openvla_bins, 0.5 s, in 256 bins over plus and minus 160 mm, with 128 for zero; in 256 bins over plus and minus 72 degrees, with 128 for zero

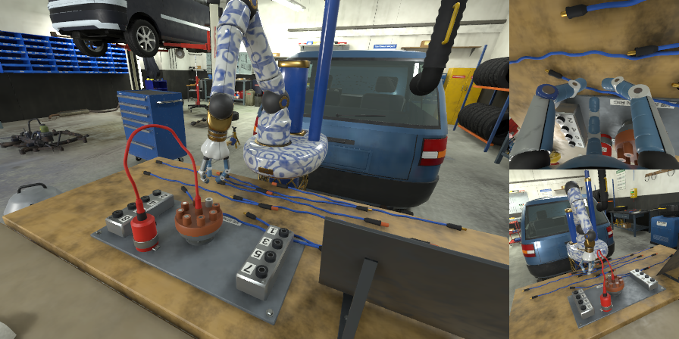R -150 26 796, -21 84 50, 44 53 -72, 28, tips 0 -22 147, 19 11 147, -19 12 146. Base. Camera 432, 3 -92 -39

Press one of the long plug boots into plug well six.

159 134 122 113 189 133 50 128 128 128 128 128 128 128 128 128 128 128 128
